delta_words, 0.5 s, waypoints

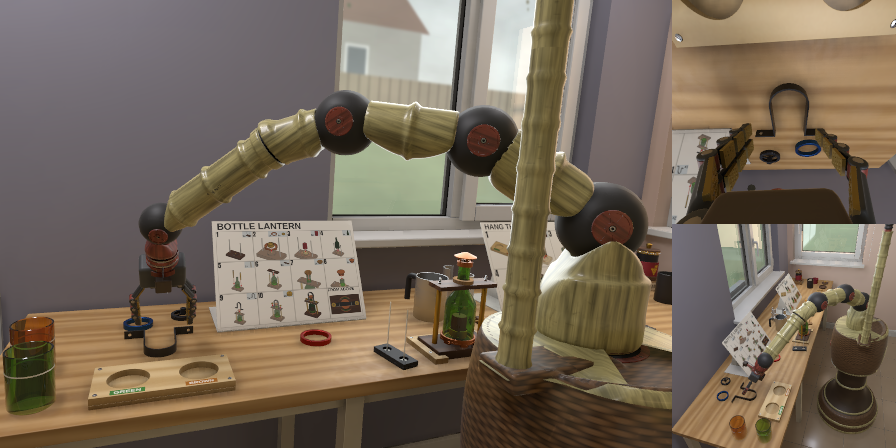R -376 408 1044, -15 87 47, -94 3 -35, 98. Base. Camera 486, 1 16 99, 100 -6 0

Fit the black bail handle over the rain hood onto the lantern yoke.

R left 11 down 8 away 3 tipaway 1 ccw 1 B500500500
